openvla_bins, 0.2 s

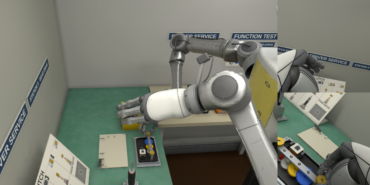R 54 222 1282, -6 84 55, -96 9 -25, 15, tips 16 35 134, 26 66 136, 6 66 135, -11 47 60. L 11 35 625, -35 17 92, 91 -18 38, 104, tips 9 10 133, 25 -112 135, 7 -113 135, -11 -113 131. Camera 1776, 4 -82 -56

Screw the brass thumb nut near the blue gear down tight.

128 128 128 125 194 175 1 128 128 128 128 128 128 128 128 128 128 128 128 128 128 128 128 128 128 255 128 128 128 128 128 128 128 128 128 128 128 128
